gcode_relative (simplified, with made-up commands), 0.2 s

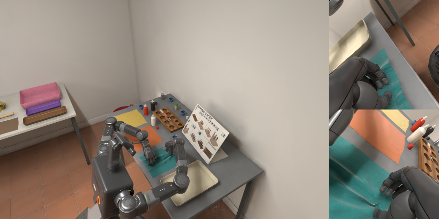R 543 142 35, 0 1 -100, 1 100 1, 33, tips 14 23 125, 21 71 125, 4 71 125, -12 72 122, -28 73 109. L 365 149 13, 0 -4 -100, 0 100 -4, 13, tips 16 -38 121, 21 -65 124, 4 -66 124, -12 -66 122, -28 -69 109. Base. Camera -30 -864 1281, 39 72 -58, 87 -49 -2

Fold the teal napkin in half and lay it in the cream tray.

T1 G91 G1 X0.2 Y-0.6 Z0.0 A0.0 B0.0 C0.0 S36.2
T2 G91 G1 X0.1 Y-0.5 Z0.0 A0.0 B0.0 C0.0 S7.0
T2 M100 (thumb) -1.1 3.6 1.6
T2 M100 (ring) 0.0 2.4 0.0
T2 M100 (little) -0.6 2.1 0.0
